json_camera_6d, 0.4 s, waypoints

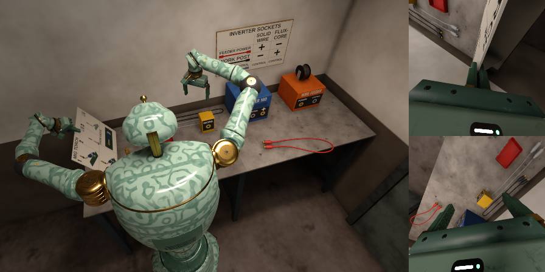R -40 -212 1248, 2 67 74, -92 -28 28, 110. L -698 -27 1320, 37 21 90, -82 54 21, 3. Base. Camera 2020, -3 -67 -74
{"right": {"position": [-0.040, -0.212, 1.248], "rotation": [-0.396, 0.688, -0.608, -0.918, -0.282, 0.279], "gripper": 0.110}, "left": {"position": [-0.698, -0.027, 1.320], "rotation": [0.443, 0.815, -0.373, -0.815, 0.539, 0.211], "gripper": 0.003}, "base": [0.000, 0.000, 0.000]}

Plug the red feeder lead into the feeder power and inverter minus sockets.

{"right": {"position": [-0.040, -0.212, 1.248], "rotation": [-0.396, 0.687, -0.609, -0.918, -0.283, 0.279], "gripper": 0.110}, "left": {"position": [-0.697, -0.022, 1.324], "rotation": [0.444, 0.814, -0.375, -0.813, 0.541, 0.213], "gripper": 0.000}, "base": [0.000, 0.000, 0.000]}
